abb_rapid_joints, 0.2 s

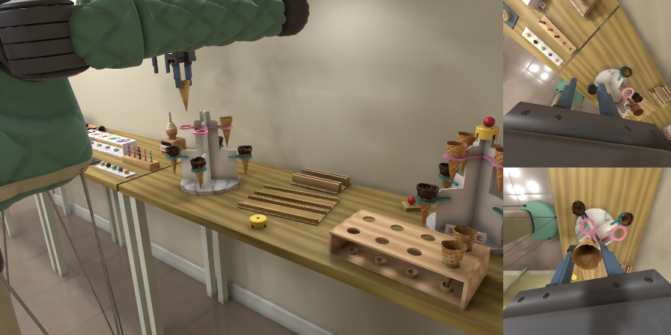R joints 94 12 -89 105 -86 90 -16, 625 192 389, 0 0 -100, 94 34 0, 49. L joints 110 70 -104 116 -82 91 85, 672 417 422, -1 0 -100, 64 -77 -1, 39. Torso joints 857. Base. Camera -131 -1004 555, 62 71 -33, 74 -67 -4
T_ROB_R: MoveAbsJ [94.5,11.6,-89.4,105.1,-85.8,90.1,-16.1], vmax, fine, tool0;
T_ROB_R: g_MoveTo 48.7;
T_ROB_L: MoveAbsJ [110.2,69.6,-104.5,115.6,-82.2,91.3,84.7], vmax, fine, tool0;
T_ROB_L: g_MoveTo 38.6;
Set_torso [856.6];
Set_base [0.0,0.0,0.0];

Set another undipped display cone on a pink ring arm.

T_ROB_R: MoveAbsJ [92.9,10.0,-90.7,103.9,-88.0,88.6,-15.8], vmax, fine, tool0;
T_ROB_R: g_MoveTo 44.8;
T_ROB_L: MoveAbsJ [110.2,69.5,-104.5,115.6,-82.2,91.3,84.9], vmax, fine, tool0;
